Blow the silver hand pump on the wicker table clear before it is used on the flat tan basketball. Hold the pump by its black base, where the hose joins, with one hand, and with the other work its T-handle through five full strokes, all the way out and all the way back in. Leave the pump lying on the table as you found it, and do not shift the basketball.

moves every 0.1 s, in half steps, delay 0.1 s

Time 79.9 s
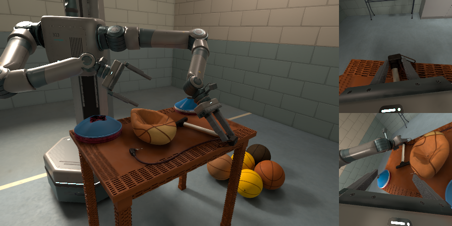C521 R471562473589546504463577448128e332552448 L562596431555567451434499425050e534506536

hold
hold
L501506504503500500510
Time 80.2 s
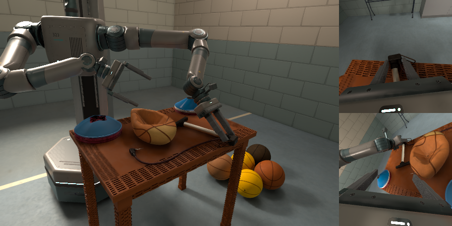C521 R471562473589546504463577448128e332552448 L562596431555567451434499425050e534506536

L501506504503500500508
L498498501
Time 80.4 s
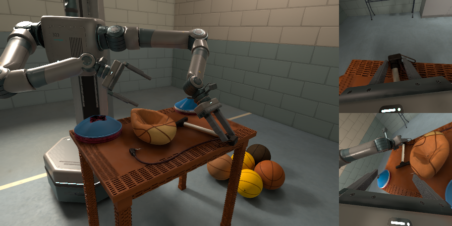C521 R472562473589546504463577448128e332552448 L562597431555568451434500425060e534506536

L492488506
L486476511
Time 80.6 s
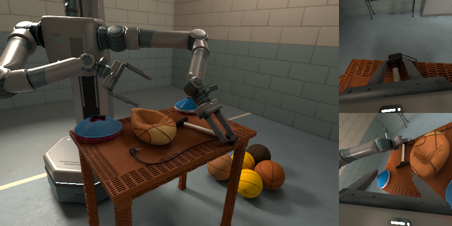C521 R472562473589546504463577448128e332552448 L563597431555568452434500425060e534506536

R498498501 L478454520
L471430525
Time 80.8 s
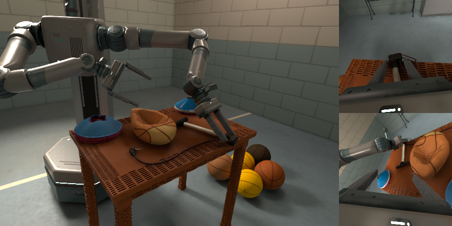C521 R472562473589546504463577448128e332552448 L561595433555568452434500425058e534505538

L471408525
L475396520500500500540
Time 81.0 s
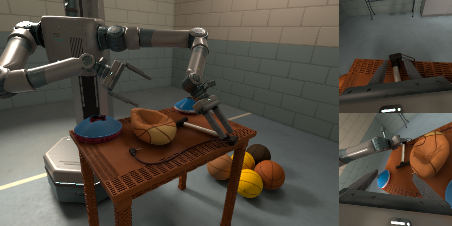C521 R472562473589546504463577448128e332552448 L559589435555568452434500425058e534502541

L483396514500500500540e496476544
L492406509500500500540
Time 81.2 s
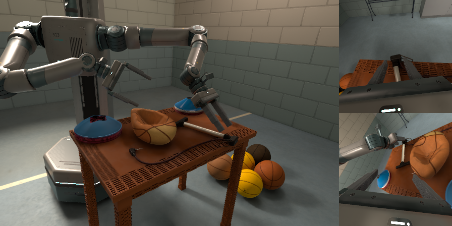C521 R472562473589546504463577448128e332552448 L557581436555568452434500425098e534499545

L495426504500500500530
L498446504
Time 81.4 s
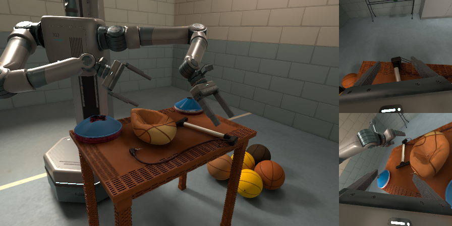C521 R472562473589546504463577448128e332552448 L557575436555568452434500425126e533498547

L498466501
hold
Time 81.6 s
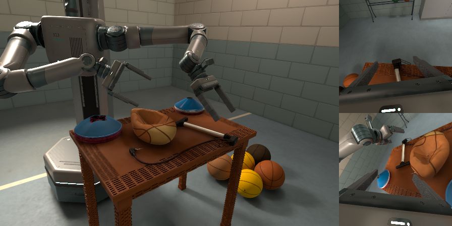C521 R472562473589546504463577448128e332552448 L557571436555568452434500425128e533497548

hold
hold
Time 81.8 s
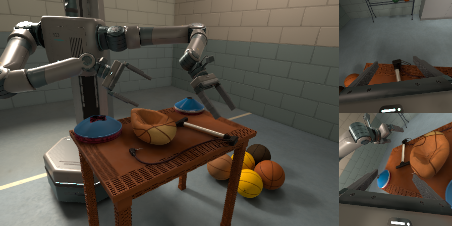C521 R472562473589546504463577448128e332552448 L557570436555568452434500425128e533497548

hold
hold
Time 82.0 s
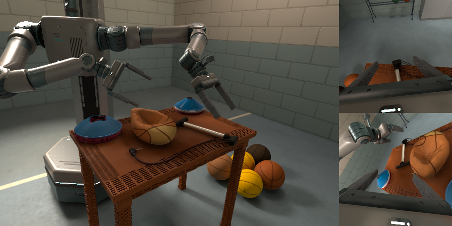C521 R472562473589546504463577448128e332552448 L557570436555568452434500425128e533497548

hold
hold
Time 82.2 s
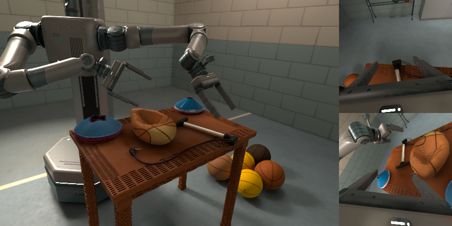C521 R472562473589546504463577448128e332552448 L557570436555568452434500425128e533497548

hold
hold
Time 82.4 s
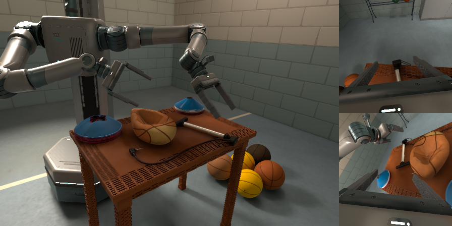C521 R472562473589546504463577448128e332552448 L557570436555568452434500425128e533497548

hold
hold
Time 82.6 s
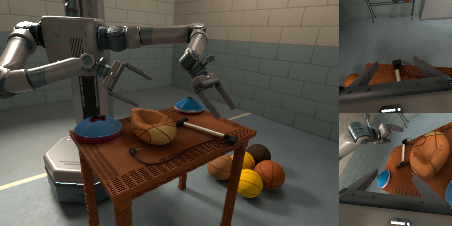C521 R472562473589546504463577448128e332552448 L557570436555568452434500425128e533497548

done
